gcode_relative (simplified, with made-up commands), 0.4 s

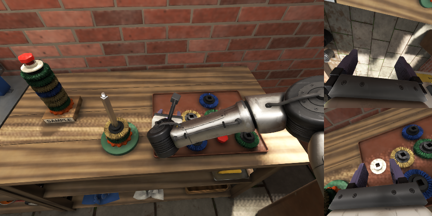R 596 -55 104, 84 -19 -50, -22 -98 0, 56. L 330 400 346, 0 0 -100, 0 -100 0, 94. Camera 237 -5 582, 64 -4 -77, -6 -100 0

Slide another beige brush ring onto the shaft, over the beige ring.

T1 G91 G1 X37.0 Y-74.4 Z-20.9 A0.0 B0.0 C-2.1 S55.6
